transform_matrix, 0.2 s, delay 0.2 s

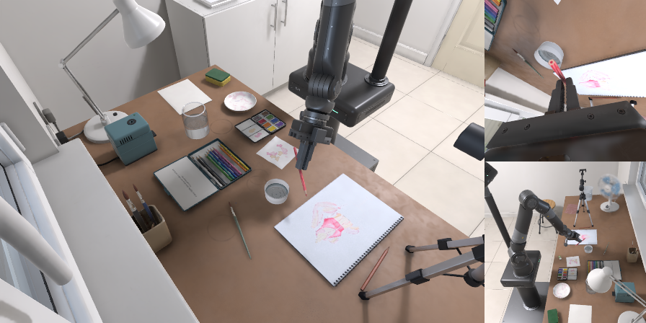R 487 286 103, 54 27 -79, -82 40 -42, 7. Camera 962 636 754, -40 -53 -74, -78 63 -3
matrix: -0.199 -0.815 0.544 0.487 -0.877 0.395 0.272 0.286 -0.437 -0.423 -0.794 0.103; gripper: 0.007

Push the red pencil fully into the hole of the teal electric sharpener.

matrix: -0.009 -0.814 0.581 0.552 -0.991 0.084 0.103 0.183 -0.133 -0.575 -0.807 0.142; gripper: 0.000
